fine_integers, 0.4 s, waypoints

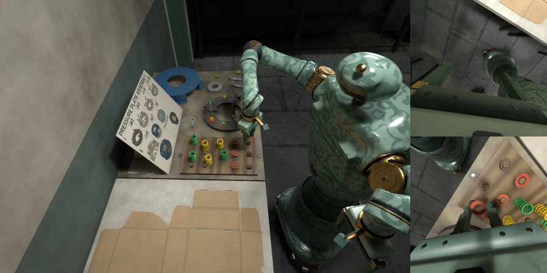R 414 -155 76, 1 1 -100, 78 62 1, 35. L 284 378 221, 0 0 -100, 0 -100 0, 110. Base. Camera 633 543 925, -3 -66 -75, -99 14 -8
41383,-15529,7551,13606,28277,137,3472,28444,37829,22051,31403,14,4,11000,0,0,0

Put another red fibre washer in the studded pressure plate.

38263,-30376,7470,14832,27645,-58,2668,28423,37851,22051,31417,15,13,11000,-4,11,0
